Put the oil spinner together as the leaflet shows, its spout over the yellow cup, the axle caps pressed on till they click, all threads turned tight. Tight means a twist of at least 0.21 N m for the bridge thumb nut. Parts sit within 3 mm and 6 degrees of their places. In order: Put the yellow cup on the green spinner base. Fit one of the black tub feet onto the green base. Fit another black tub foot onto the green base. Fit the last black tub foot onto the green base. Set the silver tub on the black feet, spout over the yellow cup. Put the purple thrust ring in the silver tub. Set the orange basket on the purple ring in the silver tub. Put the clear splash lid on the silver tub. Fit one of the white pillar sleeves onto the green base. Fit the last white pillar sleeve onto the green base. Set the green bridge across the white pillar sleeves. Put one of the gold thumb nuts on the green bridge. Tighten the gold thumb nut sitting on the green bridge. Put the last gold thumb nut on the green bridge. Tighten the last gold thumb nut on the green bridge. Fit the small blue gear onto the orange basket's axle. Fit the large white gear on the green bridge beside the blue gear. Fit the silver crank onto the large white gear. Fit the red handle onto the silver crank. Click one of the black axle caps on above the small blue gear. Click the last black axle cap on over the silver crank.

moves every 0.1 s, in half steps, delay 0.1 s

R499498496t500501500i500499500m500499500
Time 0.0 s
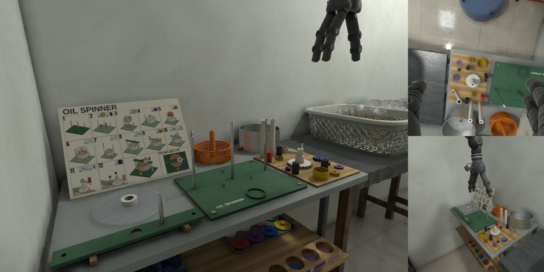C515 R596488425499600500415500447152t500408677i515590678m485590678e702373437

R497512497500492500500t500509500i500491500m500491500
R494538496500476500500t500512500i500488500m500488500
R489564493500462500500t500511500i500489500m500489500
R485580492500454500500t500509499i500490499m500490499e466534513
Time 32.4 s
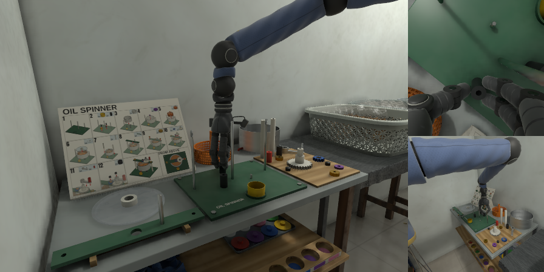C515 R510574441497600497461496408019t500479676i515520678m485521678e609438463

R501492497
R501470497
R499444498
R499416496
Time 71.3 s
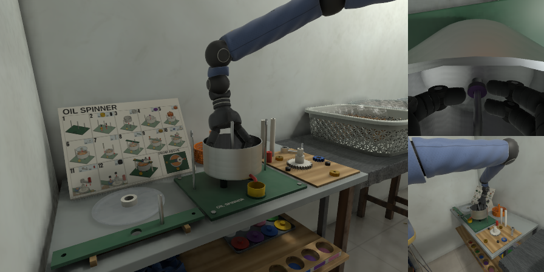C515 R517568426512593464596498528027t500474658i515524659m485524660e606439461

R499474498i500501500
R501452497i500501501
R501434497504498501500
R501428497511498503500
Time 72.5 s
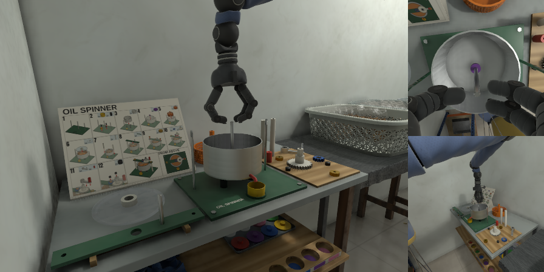C515 R517533426503600494596498528029t500473658i515525660m485525660e613410459

R501472497
hold
hold
hold
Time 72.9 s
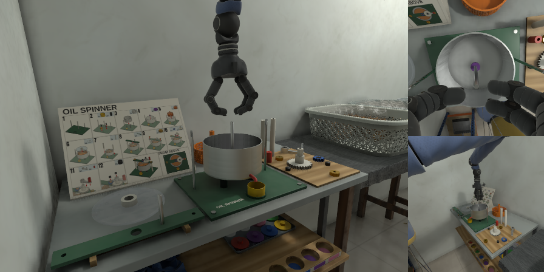C515 R517530426503600494596499529029t500473658i515525660m485525660e613409459

hold
Rt500499501
Rt500492508i500508507m500508507
Rt500476517i500528517m500528517
Rt500454520i500550519m500551519
Rt500449511i500555510m500555510
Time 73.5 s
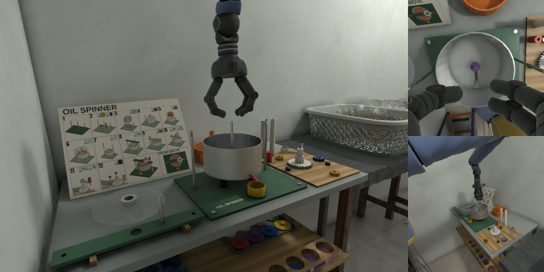C515 R517530426503600494596498529047t500465667i515534668m485534668e613409459

Rt500463503
Rt500480498m500518498
Rt500489498i500507499m500507499
Rt500494498
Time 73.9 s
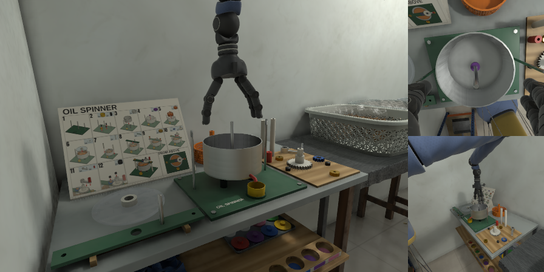C515 R517530426504600494596498529151t500414678i515588679m485588678e613409459

R500498500t500502499i500496500m500495500
R494502515502500499500t500511500i500488500m500488500
R490508533t500512500m500489500
R488512542503500501500t500510499i500490499m500490499
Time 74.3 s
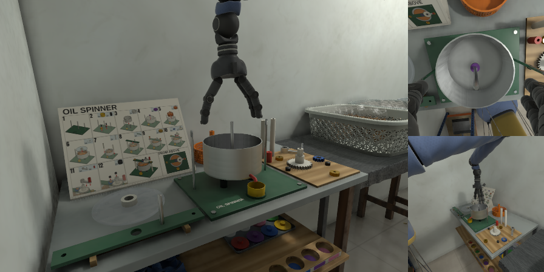C515 R516530427504600494596498529149t500413677i515585679m485584679e613409459

R489512544t500507499i500490499m500489499
R487510544t500506500i500489500m500489500e496508501
R487510544503500501500t500506500i500488500m500488500e496506499
R487512544503500503500t500507500i500488500m500487500
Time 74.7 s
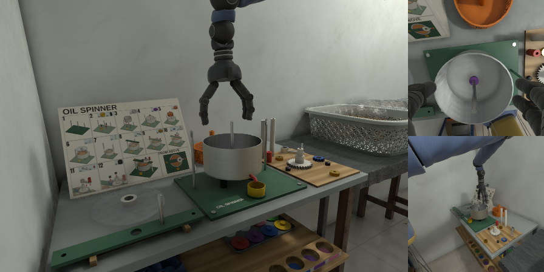C515 R513533439503600495596498529121t500426677i515570678m485569678e612410459

R487512544t500507500i500488500m500488500
R490510545503500501500t500508500i500488500m500488500
R490510545t500508500i500488500m500488500
R487510544503500503500t500509500i500488500m500488500
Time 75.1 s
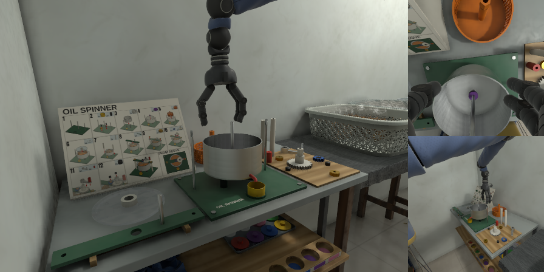C515 R511536448502600496596499529101t500433677i515557678m485556678e612412460

R487510544t500509500i500488500m500488500
R489510544t500510500i500488500m500488500
R487512544503500501500t500509500i500488500m500488500
R487512544t500510500i500488500m500488500
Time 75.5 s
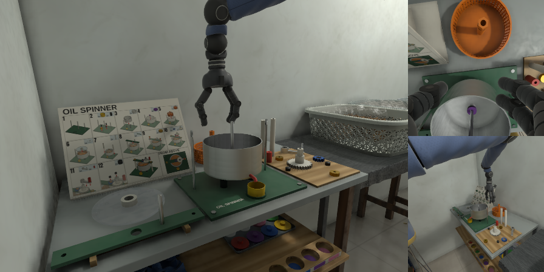C515 R509539458501600497596500529076t500444677i515543678m485542678e611415460

R487512544504500501500t500512500i500488500m500488500
R489510544505500503500t500512500i500495500m500495500
R489510544t500512500i500495500m500495500
R490510545t500512500i500496500
